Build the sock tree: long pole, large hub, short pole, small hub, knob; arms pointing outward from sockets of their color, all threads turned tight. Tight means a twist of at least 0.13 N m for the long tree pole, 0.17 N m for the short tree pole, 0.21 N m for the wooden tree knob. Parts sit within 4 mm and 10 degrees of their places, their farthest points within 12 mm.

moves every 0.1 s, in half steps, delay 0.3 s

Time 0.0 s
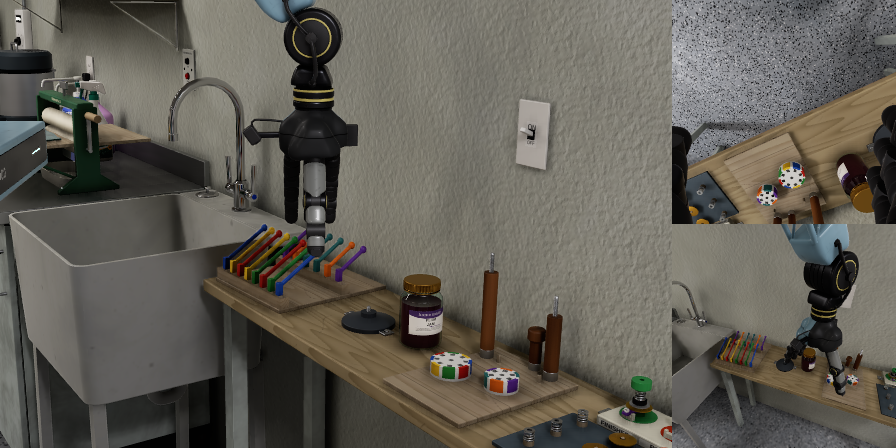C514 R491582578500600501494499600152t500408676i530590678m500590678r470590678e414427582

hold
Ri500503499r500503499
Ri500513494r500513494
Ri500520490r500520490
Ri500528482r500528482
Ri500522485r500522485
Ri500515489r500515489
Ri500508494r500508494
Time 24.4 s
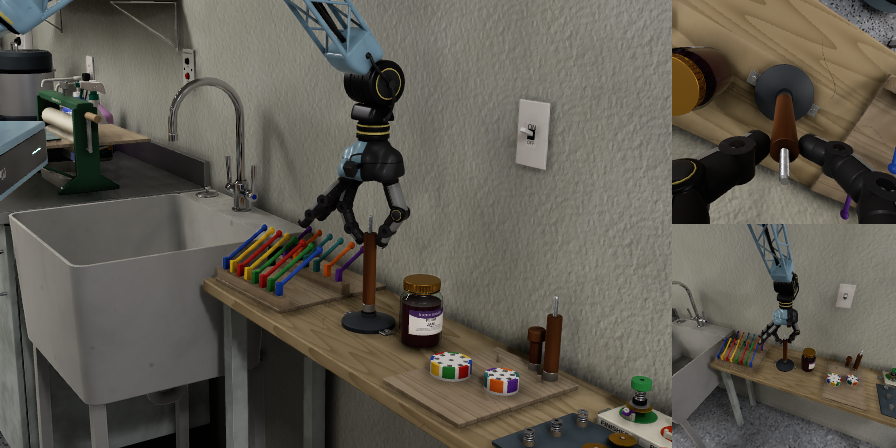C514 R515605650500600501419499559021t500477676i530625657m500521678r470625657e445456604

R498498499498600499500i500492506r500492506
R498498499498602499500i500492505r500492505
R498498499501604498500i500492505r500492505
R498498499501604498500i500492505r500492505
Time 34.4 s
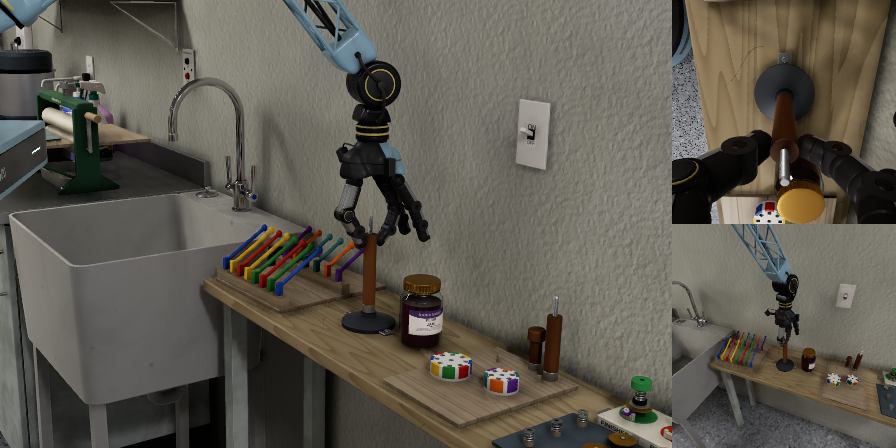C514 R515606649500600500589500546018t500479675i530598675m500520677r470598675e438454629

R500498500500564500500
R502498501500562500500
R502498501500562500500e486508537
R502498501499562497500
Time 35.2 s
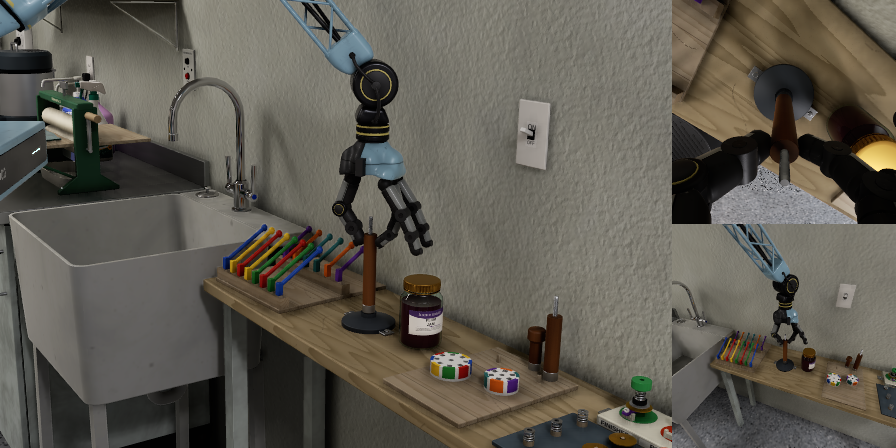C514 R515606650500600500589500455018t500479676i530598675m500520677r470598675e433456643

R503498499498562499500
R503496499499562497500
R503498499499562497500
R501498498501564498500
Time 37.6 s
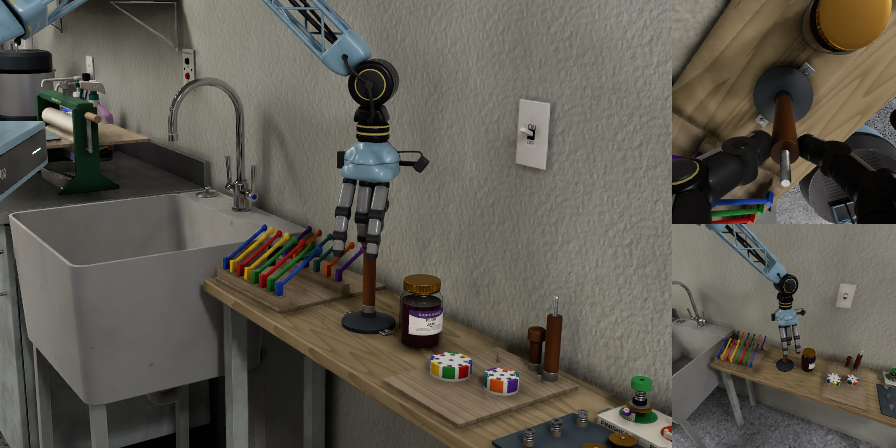C514 R515606650500600500468500405017t500479675i530595676m500520677r470595676e427463661

hold
R499498497500508500500
R499498497500514500500
hold
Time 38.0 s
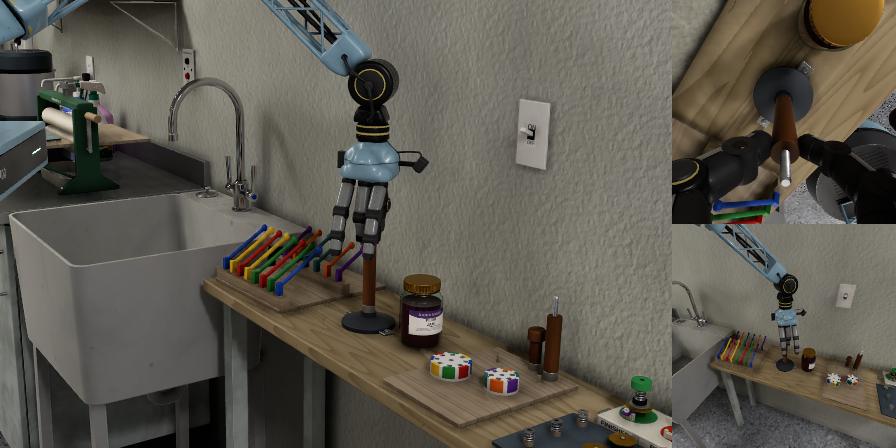C514 R515606650500600500462500407017t500479675i530595676m500520677r470595676e427464662

hold
Rt500517493m500476490
R498496499502500501500t500506498m500491497
Rt500499500m500500501
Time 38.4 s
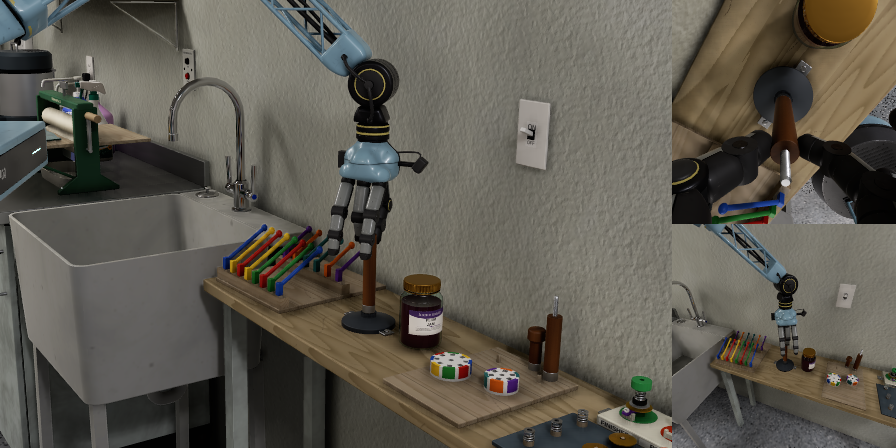C514 R515606650500600500458500409017t500479675i530595676m500520677r470595676e427464663

R501496498500500500500m500501500
R500496500
R500496500t500500499m500501499
R501484498t500498499m500502499
R500468500t500492500i500510495m500507500r500510495
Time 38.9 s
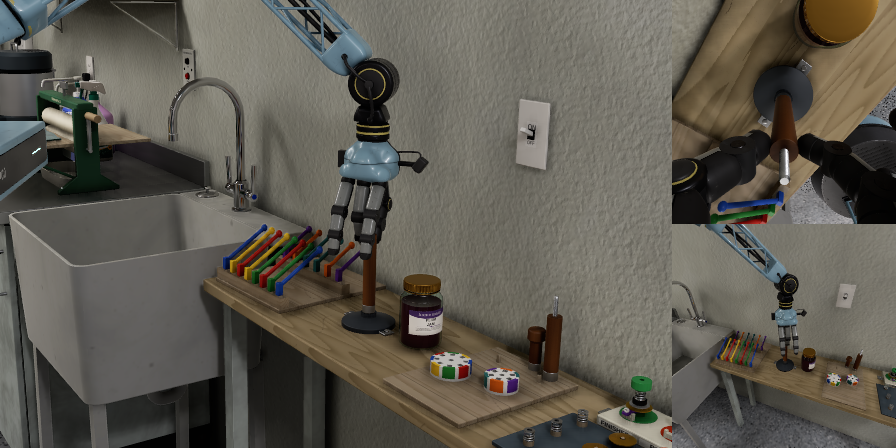C514 R515605650499600501459500409021t500477676i530595676m500521678r470595676e427464662

R500458500t500487500i500517491m500510501r500517491
R498458499t500487500i500517491m500512500r500517491
R500458500t500487500i500516489m500512500r500516489
R501456498500498500500t500489500i500514489m500512500r500514489
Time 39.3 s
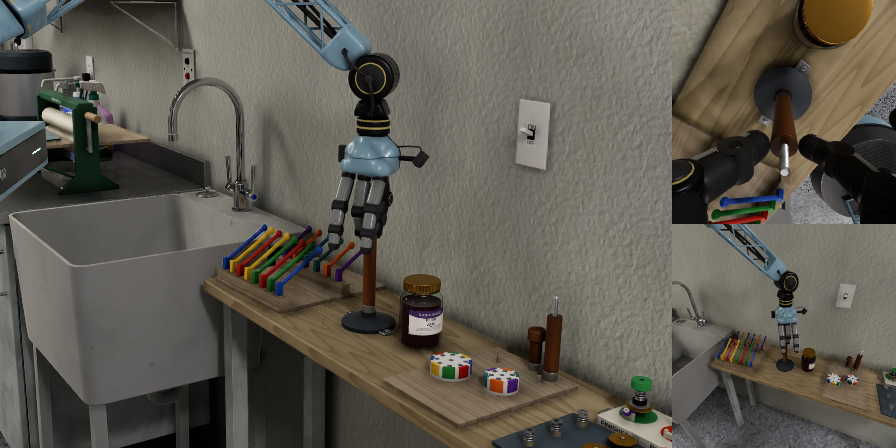C514 R516602650500600501458500409026t500475675i530596675m500524677r470596675e426462662

R504456491500490500500t500488500i500511491m500512500r500511491e488480491
R509456482500478500500t500488500i500508494m500513500r500508494e496480483
R518466462499462502500t500489500m500510500
R527478444499448502500
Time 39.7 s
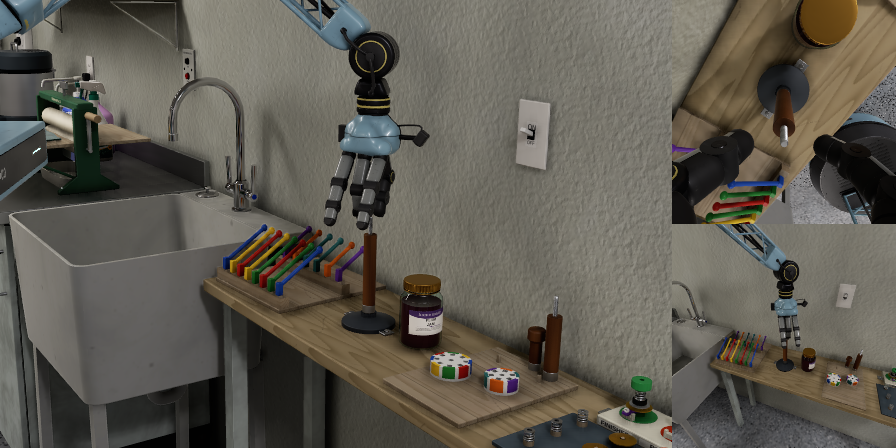C514 R515593650500600501459500409054t500460676i530617663m500538678r470617663e422457661

R533500433501434503500
R535518430502424501500
R533532433500420500500
R531536439500418500500
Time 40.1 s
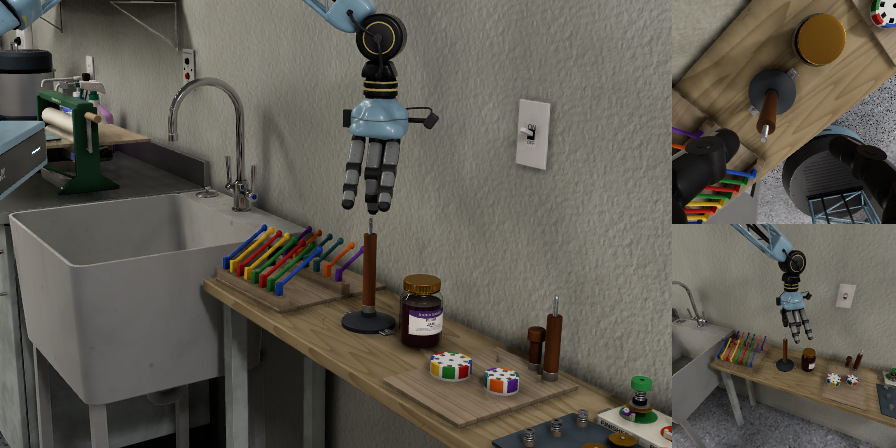C514 R519585642499600500484500401078t500449676i530625657m500550678r470625657e424453654

R529540445500418500500
R530542447500416500500e543522443
R528546448500414500500e543526443
R527550450500412500500
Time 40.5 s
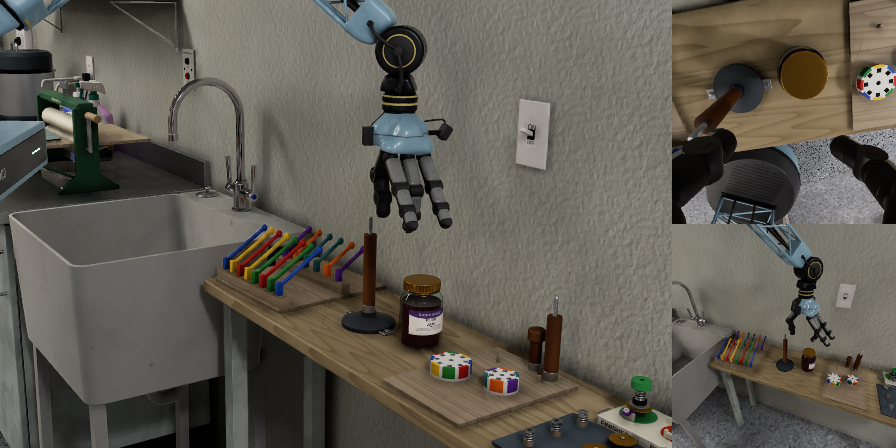C514 R526591628499600500542500409081t500447676i530625657m500551678r470625657e434455640

R528550448500412500500
R527554450500412500500
R526556452502410501500
R526558452502410501500
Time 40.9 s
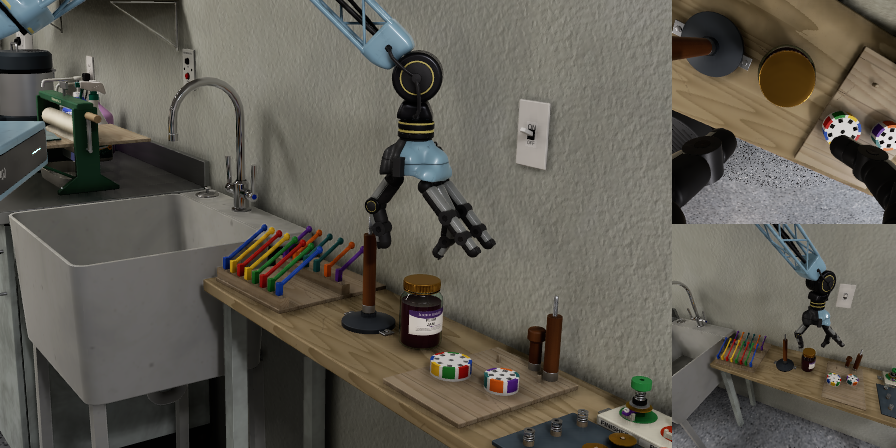C514 R532601617499600500588500453081t500447676i530625657m500551678r470625657e443460627

R527560450500410500500
R529564451501410498500
R530568449500412500500
R528568448500422500500
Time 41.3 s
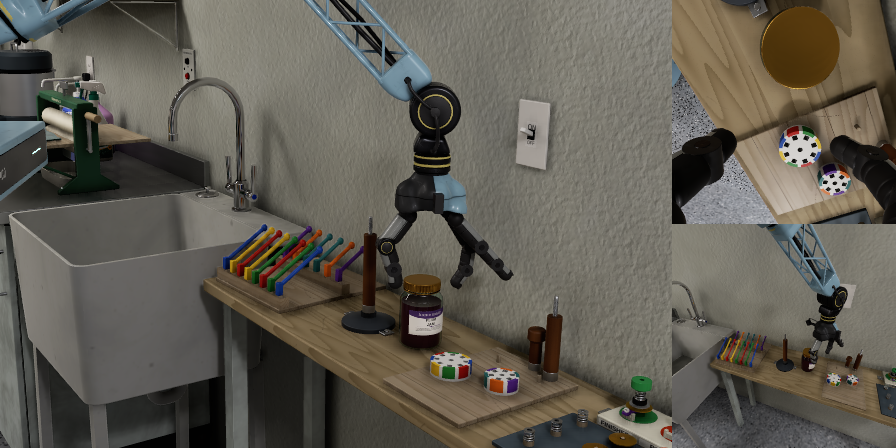C514 R538613607499600500598501519081t500447676i530625657m500551678r470625657e452468611

R526566454500432500500
R517550466501452498500
R510532478501472498500
R506514489501486498500
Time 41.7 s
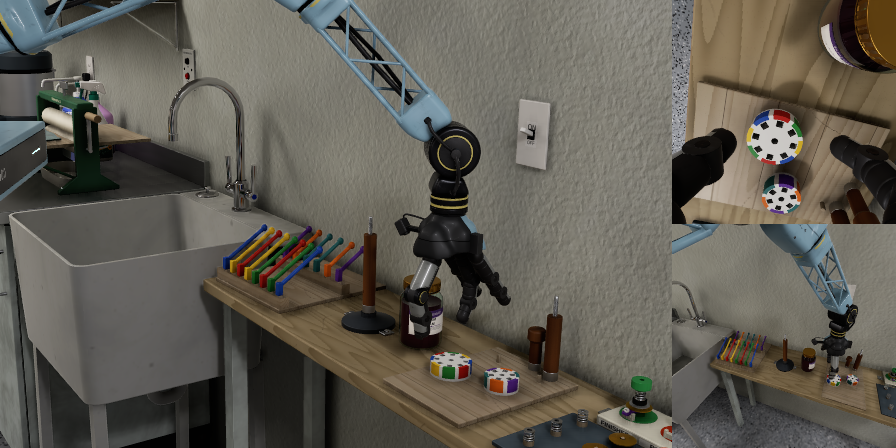C514 R545627596499600499567501574081t500447676i530625657m500551678r470625657e459481596

hold
hold
hold
hold
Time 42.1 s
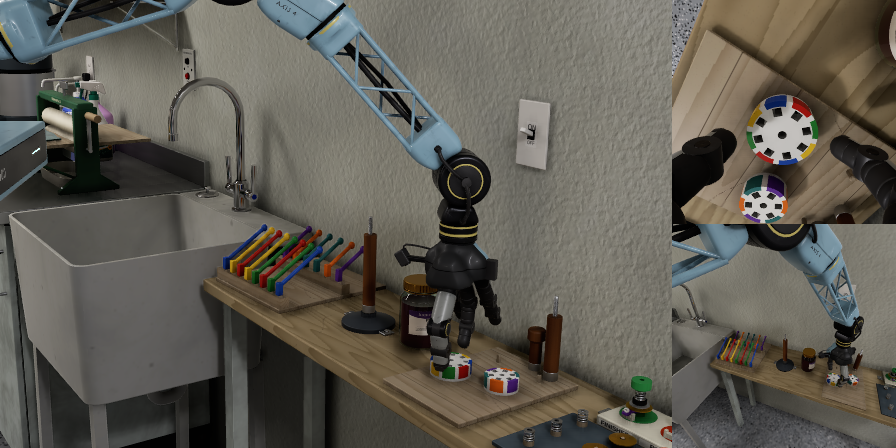C514 R548635590500600500545500589081t500447676i530625657m500551678r470625657e462489589

R496508500500510500500e502504511
R493514502502518501500e503506514
R495518502500514500500e504510508
R498516499e504510501
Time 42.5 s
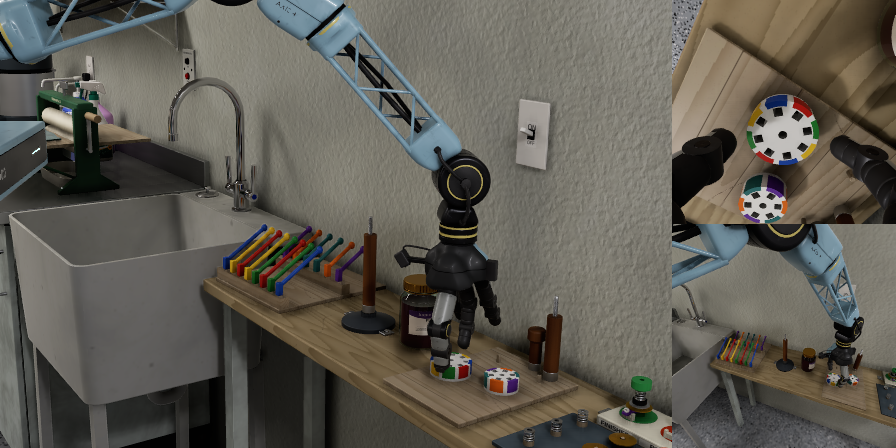C514 R548635590500600500545500589081t500447676i530625657m500551678r470625657e462489589

R498512499e503508499
Re502502501
hold
R501498498
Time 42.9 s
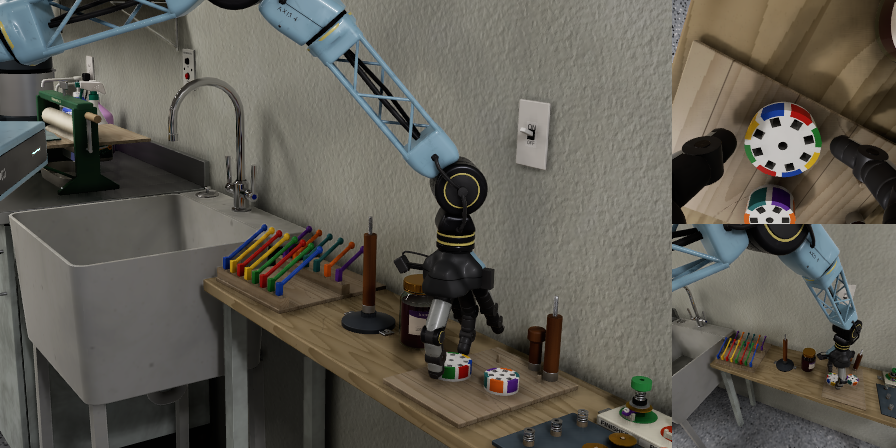C514 R547639591500600500553500585081t500447676i530625657m500551678r470625657e463491591

hold
hold
R500500500502500501500t500504500m500496500
R500502500t500505500m500495500
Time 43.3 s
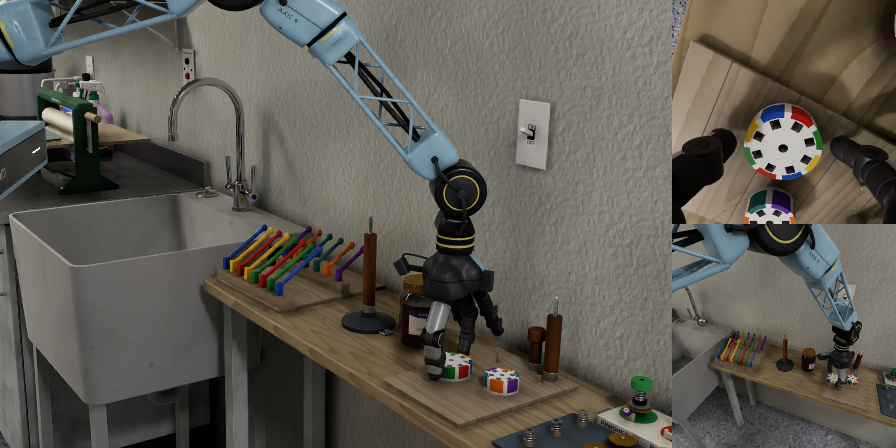C514 R547639591500600500553500585081t500447676i530625657m500551678r470625657e463491591

Rt500505500m500495500
Rt500505500m500495500
Rt500505500m500495500
Rt500505500m500495500
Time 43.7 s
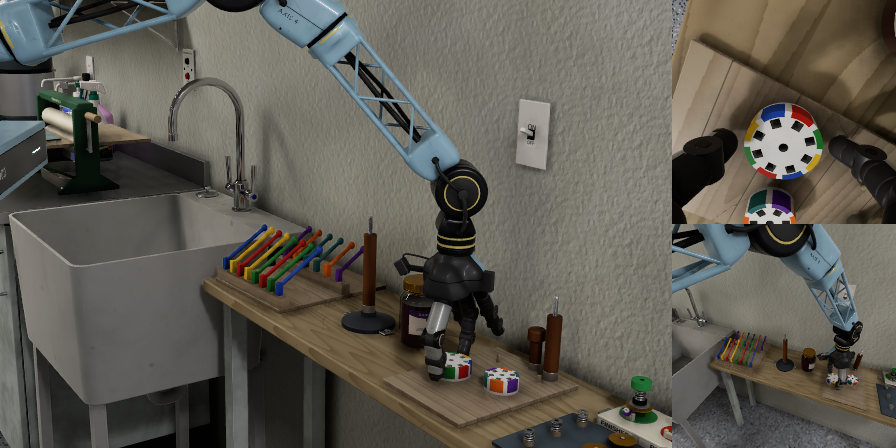C514 R547639590500600501553500585076t500449676i530625657m500548678r470625657e463491590

Rt500505500m500495500
R500498500t500505500m500495500
R500482500t500503500
R497464503500504500500t500507499i500497503m500488498r500497503
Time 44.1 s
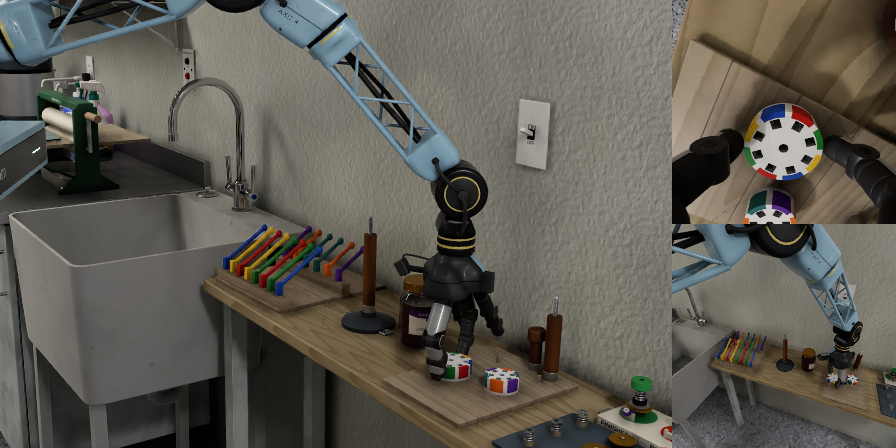C514 R547639590500600501553500585065t500454676i530625657m500543678r470625657e463491590

R491448512500520500500t500512498i500493506m500479496r500493506
R485442522500540500500t500514497i500491508m500478495r500491508
R480430537500564500500t500516497i500492507m500478495r500492507
R473422550500582500500i500492506r500492506
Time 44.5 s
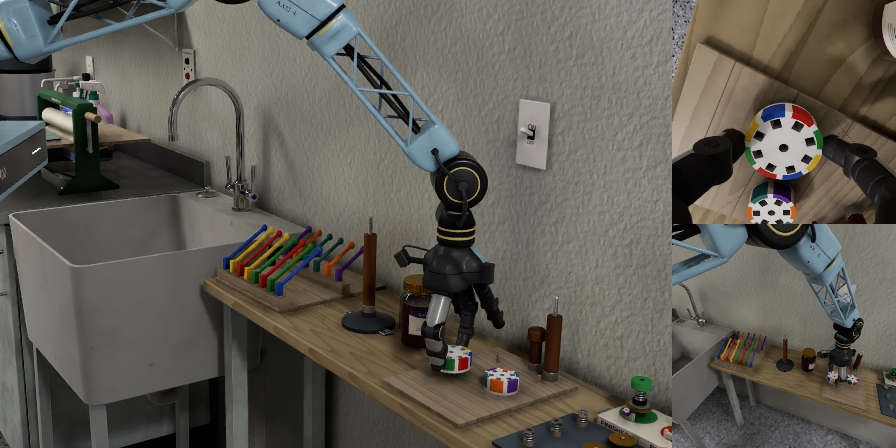C514 R546634591500600501556499583062t500456676i530623658m500541678r470623658e462488590

R471424553500590500500i500492506r500492506
R472432552500592500500i500494504r500494504
R475440548499590502500i500495504r500495504
R475442548499588502500
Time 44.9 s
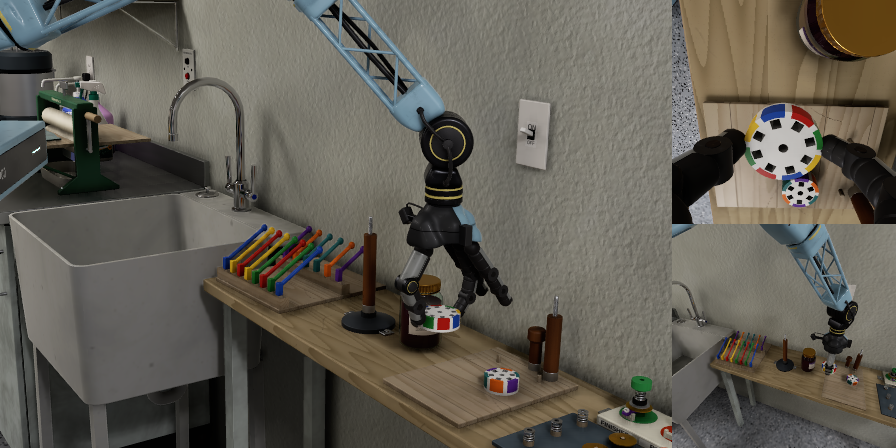C514 R541619599501600501589499545060t500456676i530613667m500540678r470613667e457475600

R475446548500588500500e463468576
R477450549500588500500
R475452550500586500500
R475452550500586500500
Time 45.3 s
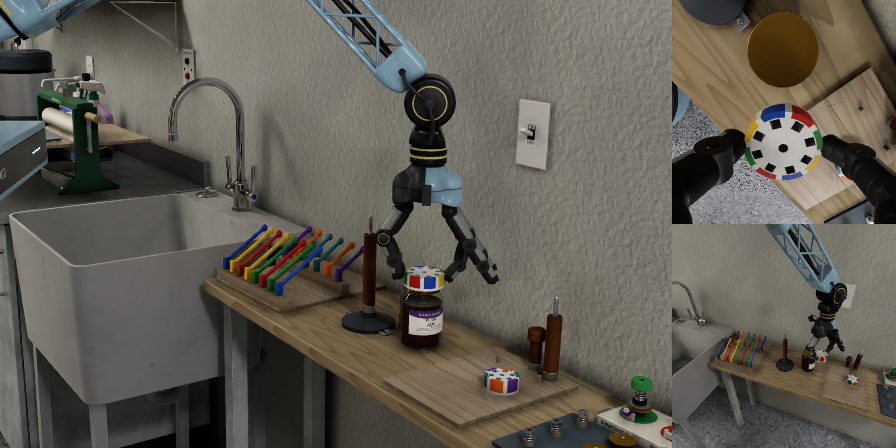C514 R536607610500600500598500479060t500456676i530607671m500540678r470607671e449464616

R473454550500588500500
R473458554500586500500
R473460556500584500500
R469464559500582500500
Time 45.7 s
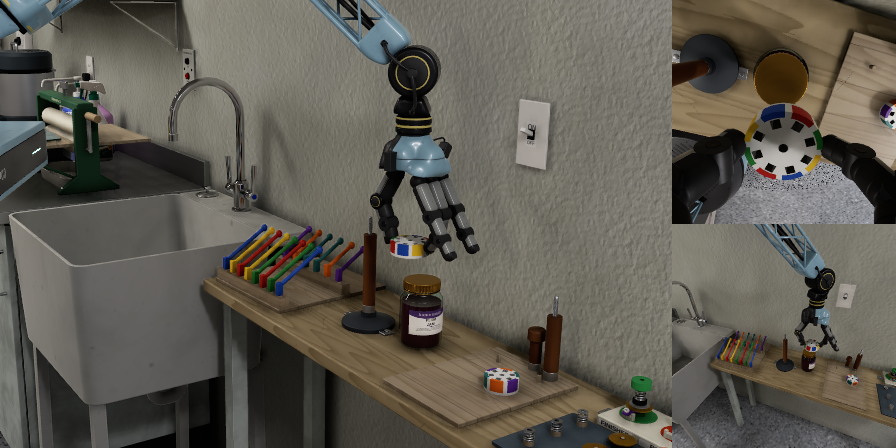C514 R530596621501600500565500424060t500456676i530605672m500540678r470605672e440458631

R468466563498580499500
R462476567498578499500
R459486574500578500500
R463498565500564500500e459510564
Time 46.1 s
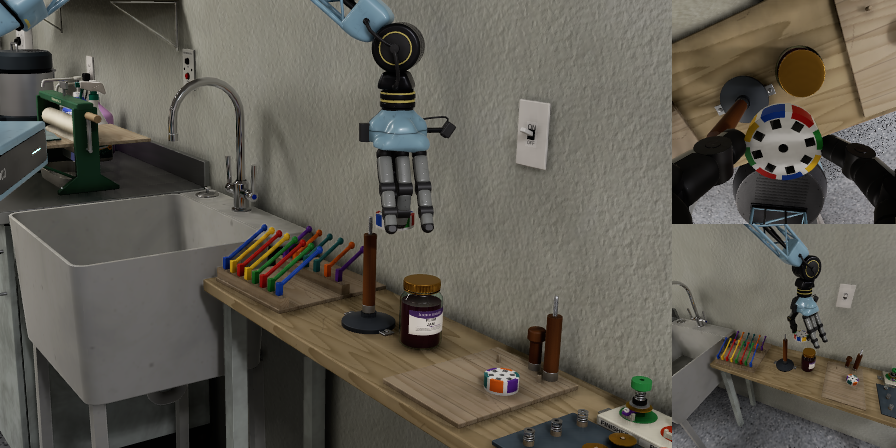C514 R524588633501600500507500400060t500456676i530605672m500540678r470605672e431454645

R474510548500542500500e473512550
R486512527500522500500
hold
hold
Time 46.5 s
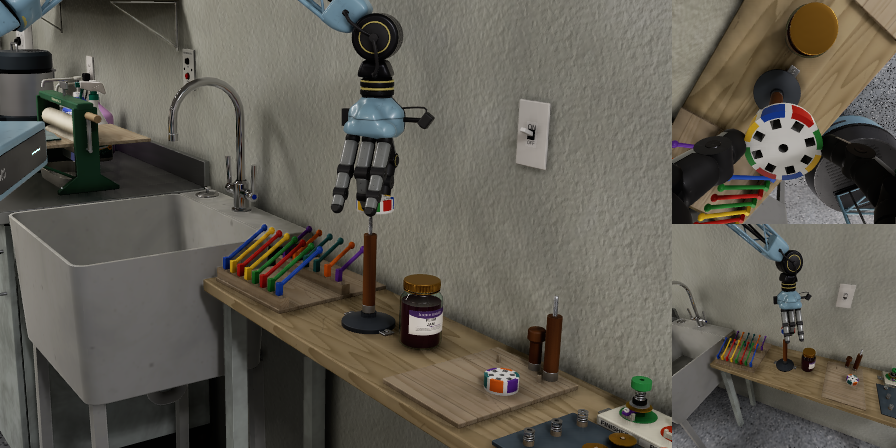C514 R516586647500600500457500410060t500456676i530605672m500540678r470605672e421454659

hold
hold
R500502500
R499506502
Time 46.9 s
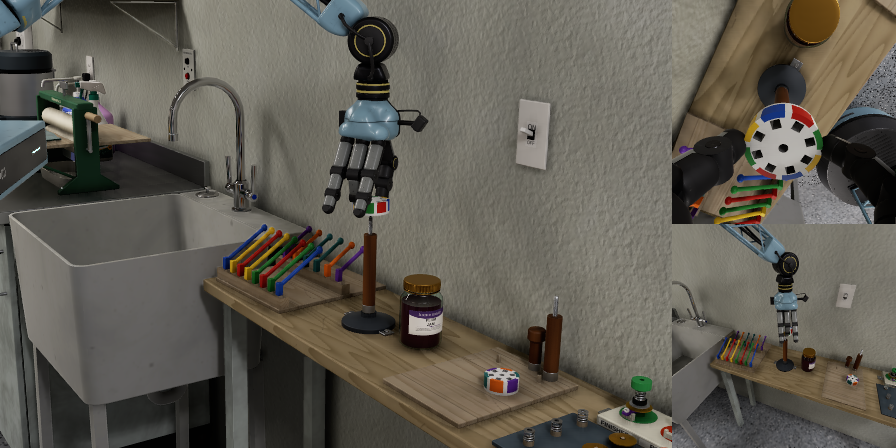C514 R515587650500600500451500413060t500456676i530605672m500540678r470605672e419456663

R499510502
R500510500
R501510498502500501500
R500510500
R500510500
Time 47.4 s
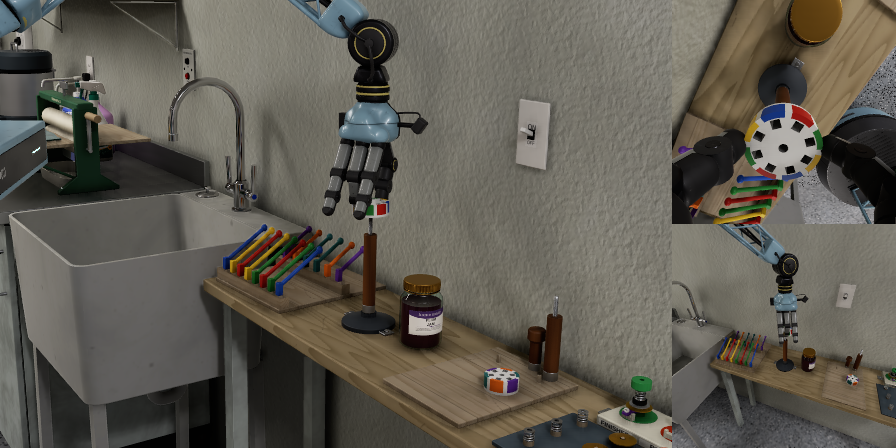C514 R515589650500600500452500413060t500456676i530605672m500540678r470605672e420456663

R500510500
R500510500
R500512500
R500512500
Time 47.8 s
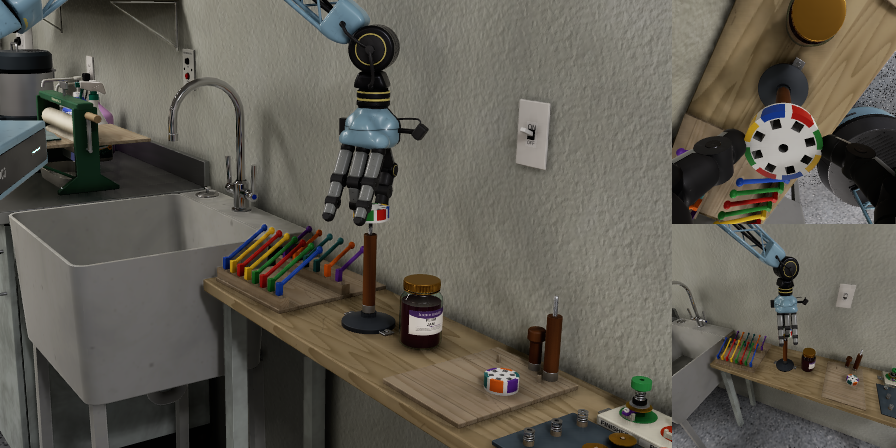C514 R515591650500600500451500413060t500457676i530605672m500540678r470605672e421457663

R500510500
R500510500
R498510499
R498510499
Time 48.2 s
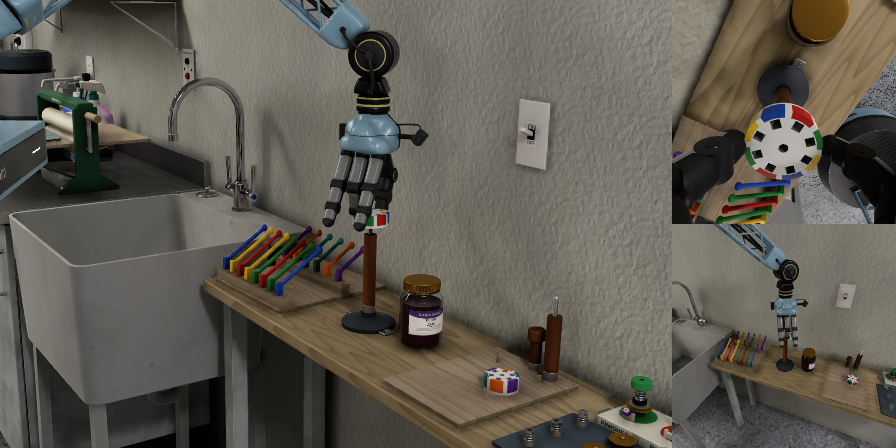C514 R515594650500600500451500413060t500457676i530605672m500540678r470605672e422459663

R500510500
R500510500
R500510500
R500512500
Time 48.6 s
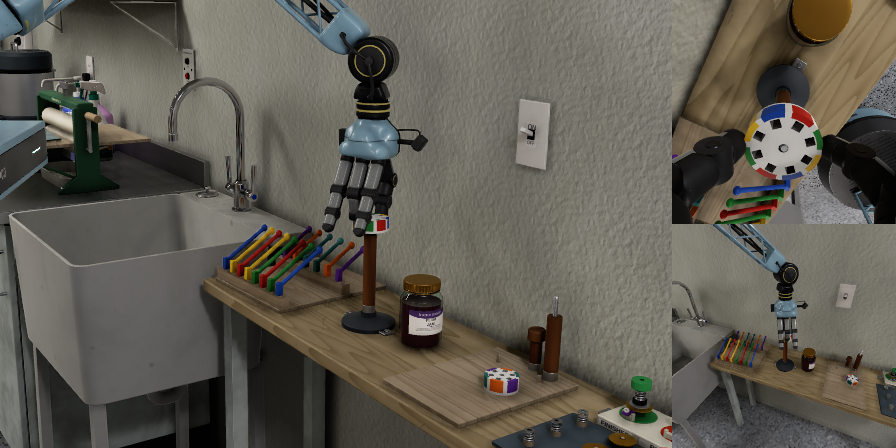C514 R515596650500600500451500413060t500457676i530605672m500540678r470605672e423460663

R500512500
R500500500
hold
hold
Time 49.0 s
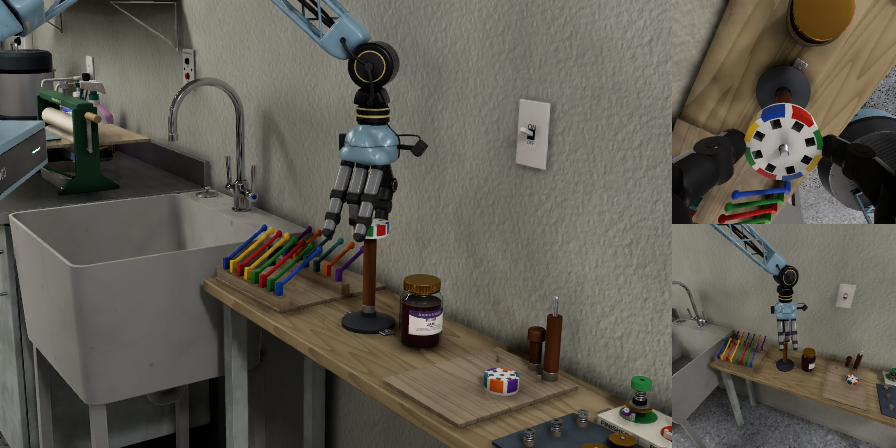C514 R515598650500600500452500413060t500457676i530605672m500540678r470605672e424461663

hold
R500500500
hold
Rt500512498m500481496
R498502499t500505500i500501499m500492499r500501499
Rt500499500i500501500m500500501r500501500
R500504500m500501500
R500504500t500499500i500502499r500502499
Rm500501500
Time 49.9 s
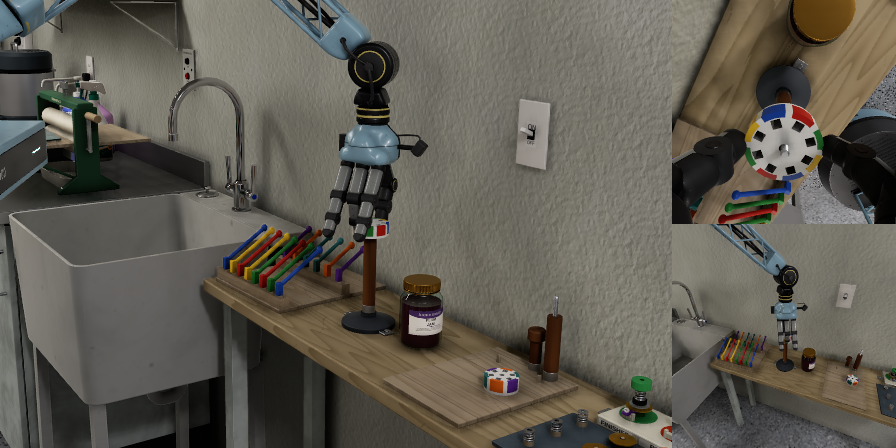C514 R515598650500600500451500413061t500457676i530604673m500541678r470604673e424461663

Rt500498500i500501499m500502500r500501499
R500486500t500494500i500505497m500506500r500505497
R501468498t500492500i500511492m500506500r500511492
R502456494500492500500t500495500i500512491m500504500r500512491
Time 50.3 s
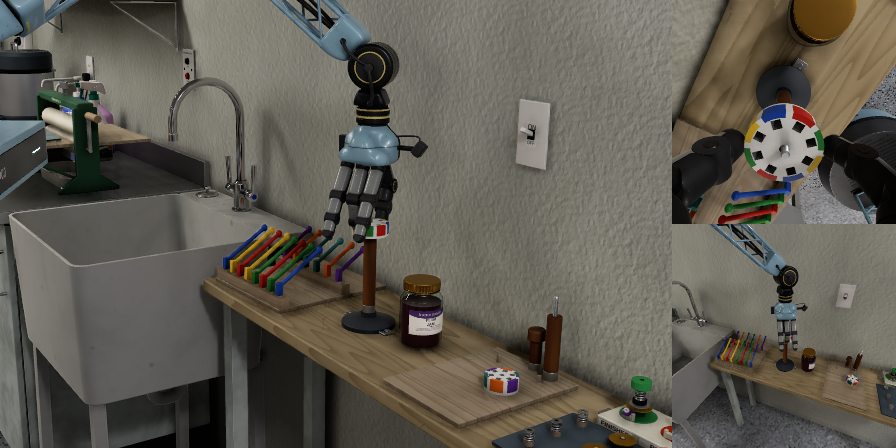C514 R515598650500600500451500413065t500455676i530605672m500543678r470605672e424461663

R502452488499482502500t500498500i500510492r500510492
R509448471500460504500i500510492r500510492
R517444449500436504500i500508493r500508493
R521454431500422506500i500506495r500506495
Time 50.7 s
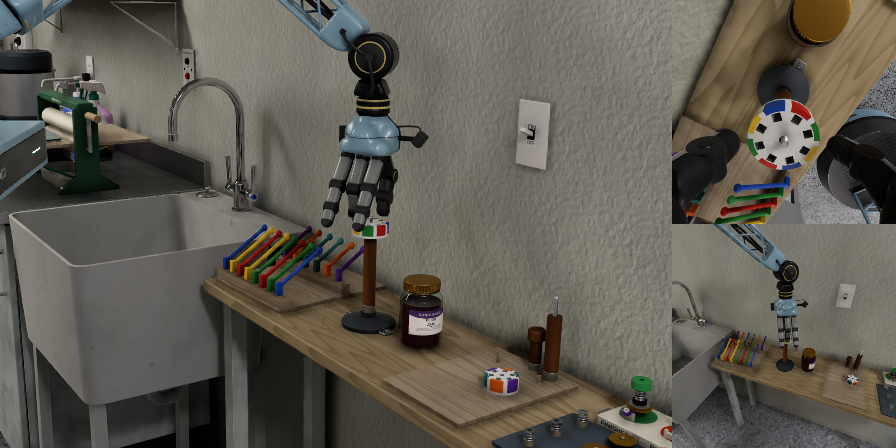C514 R516593650500600500453500411076t500449676i530613666m500548678r470613666e422458662

R522470425500418506500
R523486427499414508500
R529492430499412508500e534502444
R530500432497412507500
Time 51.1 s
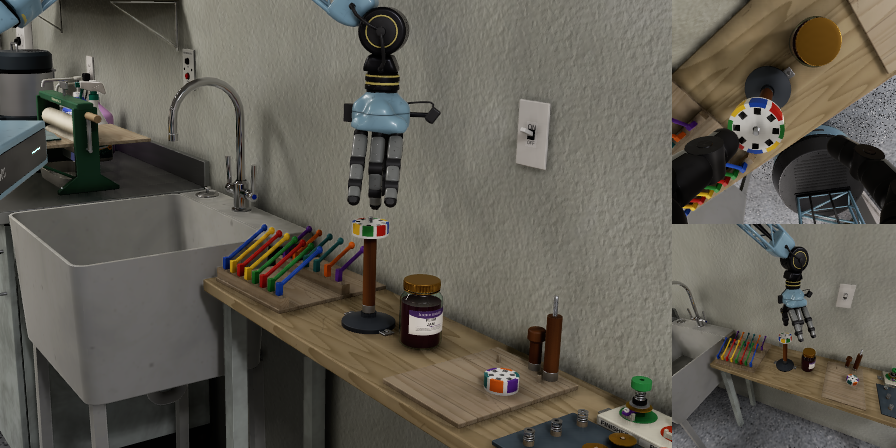C514 R518582640498600500494499400076t500449676i530623658m500548678r470623658e424451651

R532506437495410507500
R534508438496408505500
R537512441496406505500
R537514446495406502500
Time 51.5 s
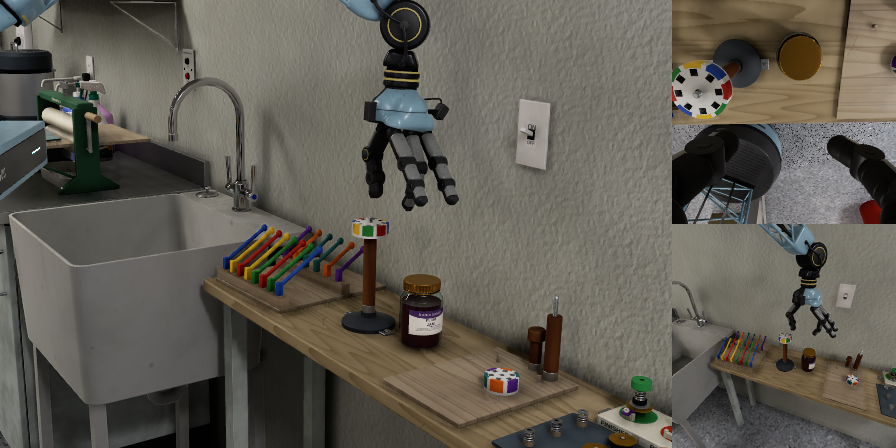C514 R524580625494600496556500417076t500449676i530625657m500548678r470625657e431450638

R540516451493408502500
R542516452494408500500
R545518455494408500500
R544518457494410498500
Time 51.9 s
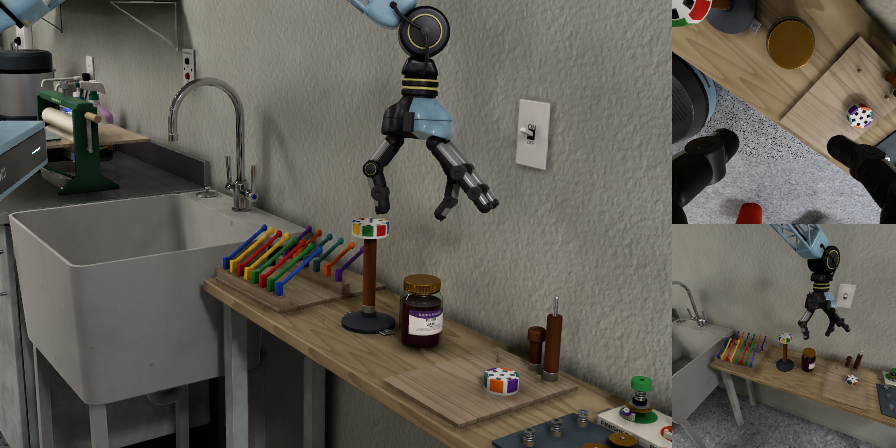C514 R532583612497599489596500474076t500449676i530625657m500548678r470625657e437452627

R544518461495412496500
R546520462497414497500e518510441
R547522464497416497500e520514435
R551522468498418495500
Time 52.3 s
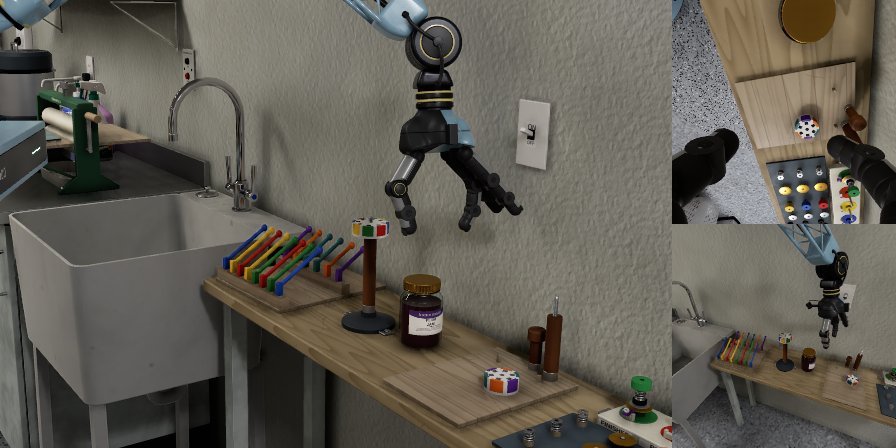C514 R541586602506599485591500541076t500449676i530625657m500548678r470625657e442454616

R551520468498420495500
R550522470500422496500
R553524473500424494500
R557526474500426494500
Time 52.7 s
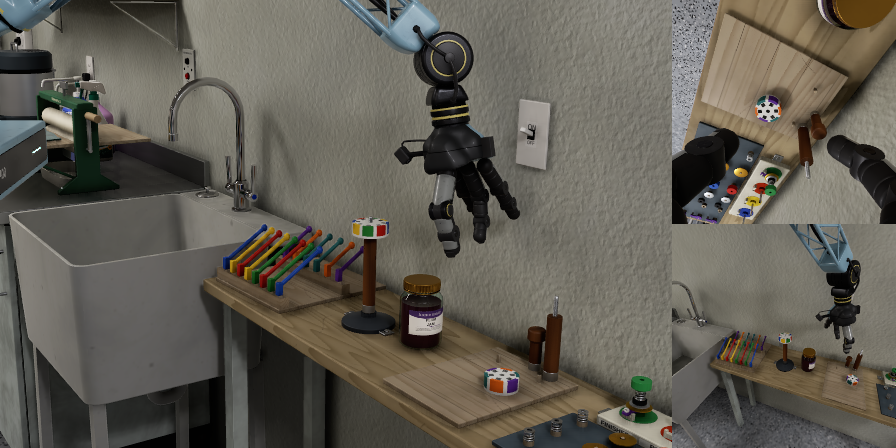C514 R552591594517598490549500587076t500449676i530625657m500548678r470625657e446457601

R559528475502426494500
R560532476504428495500
R560534477504432495500
R561534480504438495500
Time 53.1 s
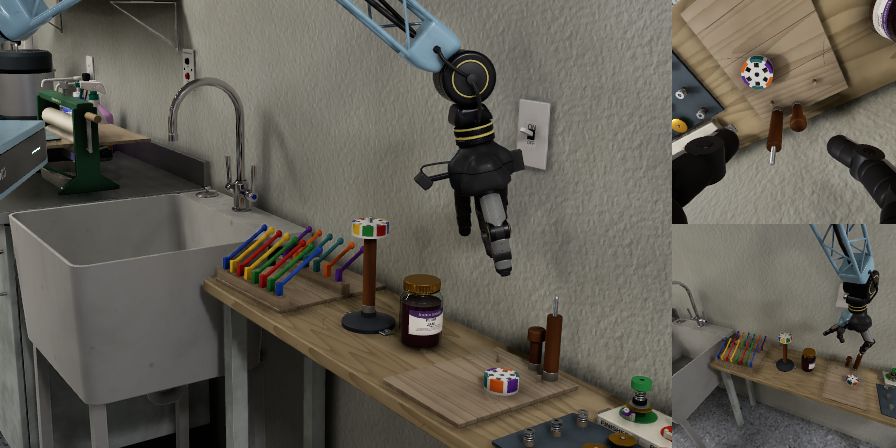C514 R564596588523597501493501600076t500449676i530625657m500548678r470625657e451466582

R550530487501452496500
R531522490501470496500
R514510497501486498500
R504502500501496498500
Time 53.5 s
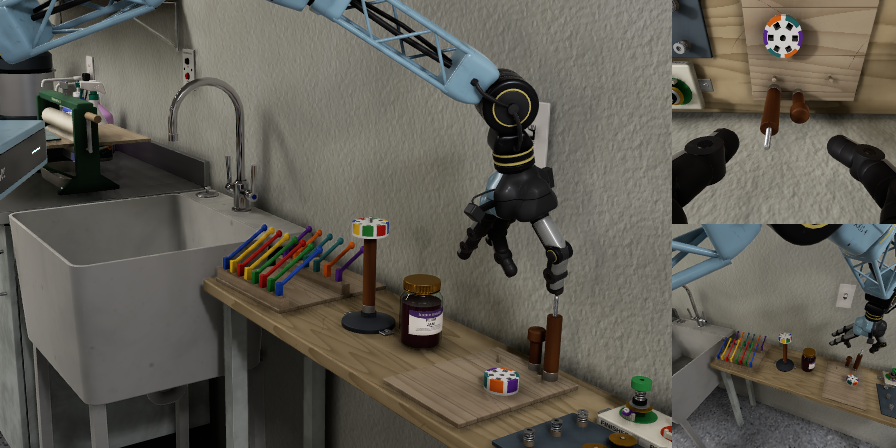C514 R577602584521597515445500583076t500449676i530625657m500548678r470625657e458487566

hold
R500498500
hold
hold
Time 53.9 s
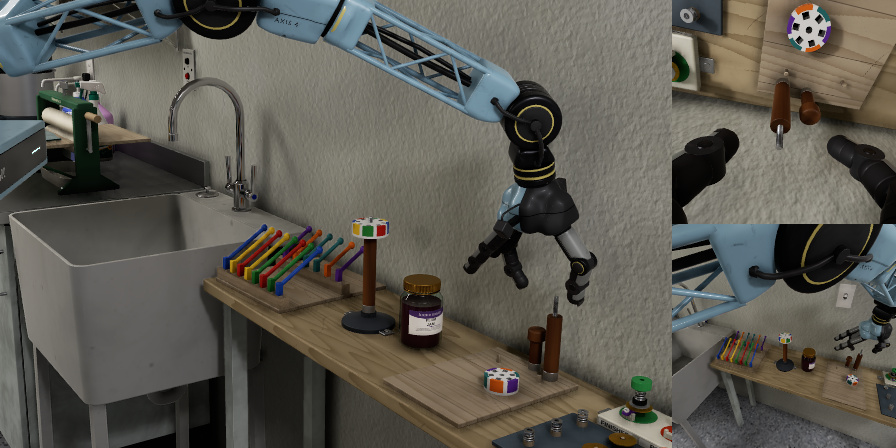C514 R581605583520596519433500574076t500449676i530625657m500548678r470625657e460496563

R505514504t500503500m500497500
R511528506t500506500m500494500
R512538509t500509500m500491500
R510540508t500511500m500489500
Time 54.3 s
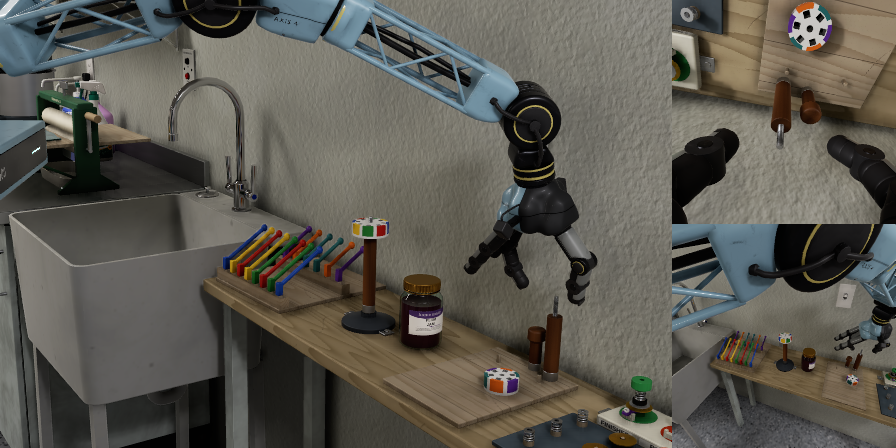C514 R581605583521596519434500575076t500449676i530625657m500548678r470625657e460496563

R508540507t500512500m500488500
R508540507t500512500m500489500
R508534507t500503500i500499501m500495499r500499501
R504526506t500507498i500496504m500489497r500496504
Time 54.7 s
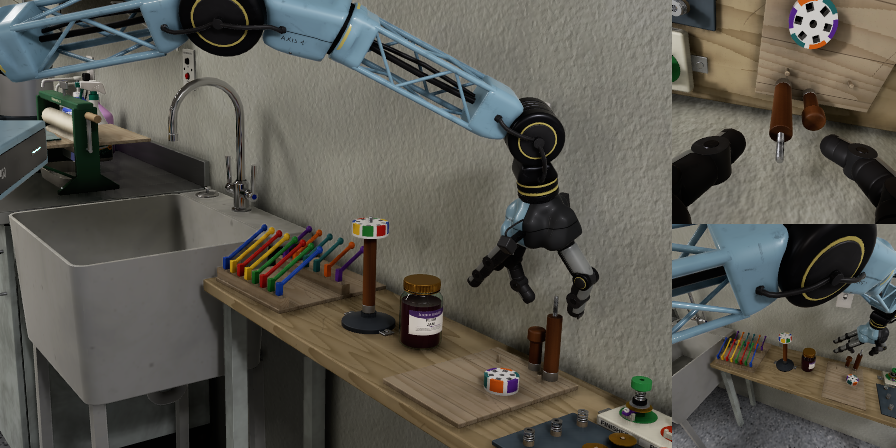C514 R584612584520596519433500575061t500456676i530625657m500540678r470625657e463503565

R503512503t500502500i500500499m500498500r500500499
Rt500502500i500501499m500498500r500501499
R500500500t500506499i500499500m500493498r500499500
Rt500501500i500503497m500501500r500503497
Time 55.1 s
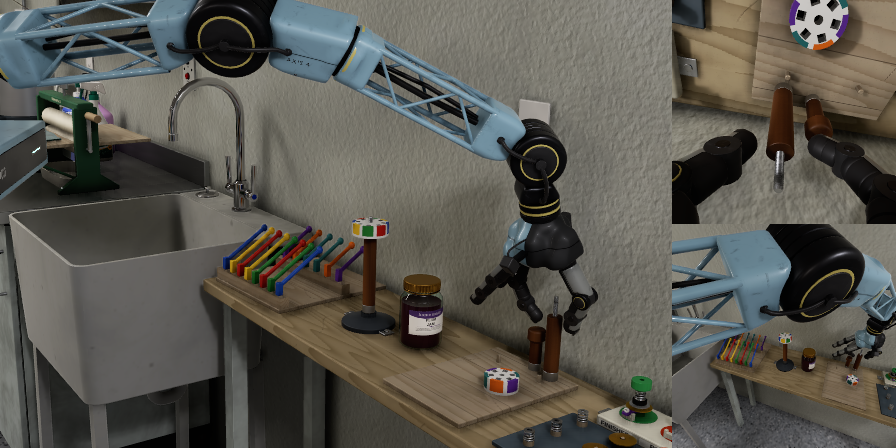C514 R585620586520596519434500575042t500465676i530624658m500530678r470624658e464509567

Rt500503499i500503498m500495499
R499502497t500500501i500506495m500501502
R501504498t500503501m500498501
R501504498499500502500m500498501
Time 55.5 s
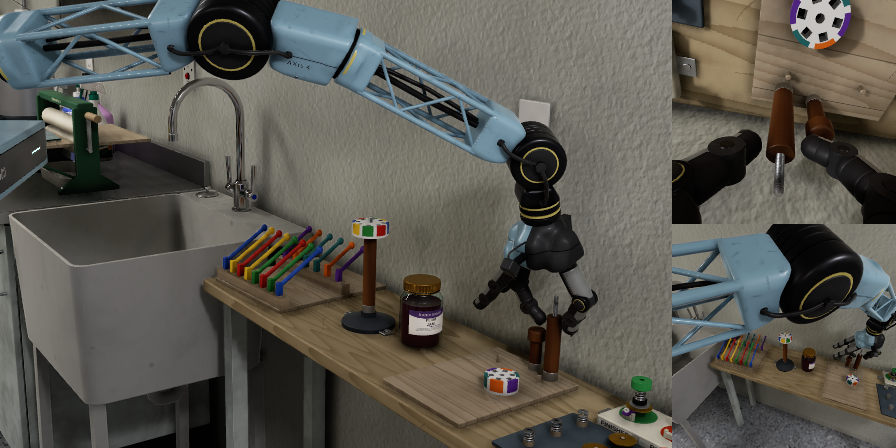C514 R585620586521596519434500575031t500469675i530619662m500524676r470619662e464510567

Rt500504500m500496500
Rt500505500m500496500
Rt500505500m500496500
Rt500505500m500496500
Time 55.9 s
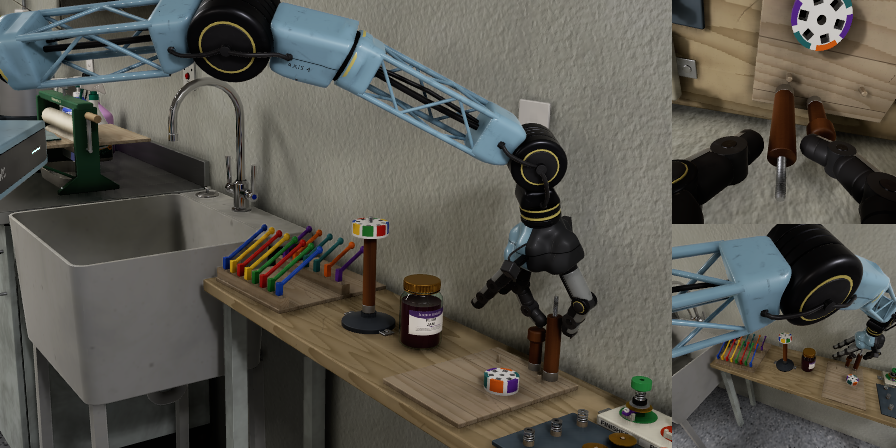C514 R586621585520596518434500575030t500471676i530624657m500524678r470620661e465511567

R500496500t500501500m500496500
R500482500t500506498i500499501m500491497r500503497
R498464499t500513495i500495504m500480491r500499500
R487448495t500519492i500491507m500472486r500496503
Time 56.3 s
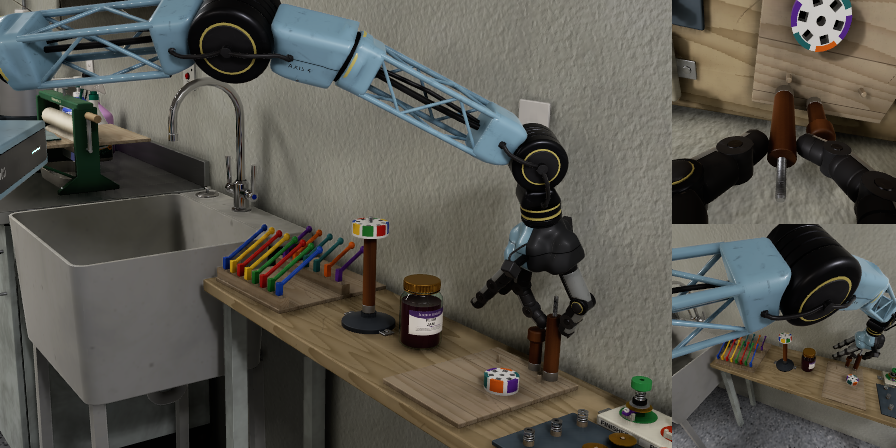C514 R586621585520596518434500575022t500475676i530625657m500520678r470620661e465511568

R472440494i500492507r500494504
R454432504t500519493i500492506m500473488r500496503
R438428524t500518493i500492506r500497502
R429432542i500492506
